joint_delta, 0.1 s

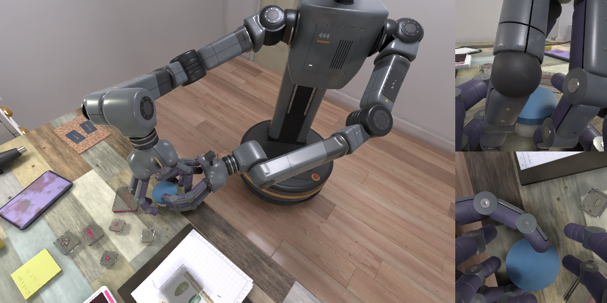R joints 57 54 -29 65 -111 99 -138, 722 -455 38, 19 19 -96, 71 -70 0, 80, tips 22 -50 176, 22 49 176, -22 50 176, -22 -50 176. L joints 60 -11 -72 50 -121 4 -96, 706 -464 36, 54 -84 -10, -84 -54 1, 46, tips 22 33 176, 22 -32 176, -22 -38 177, -22 37 177. Torso joints 399. Camera 1015 -267 609, -64 -7 -77, -15 99 4

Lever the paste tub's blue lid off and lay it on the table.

R500500500500500500500477t500512500i500488500m500488500r500512500 L501500499500501500500501t500500500i500499500m500520496r500481496
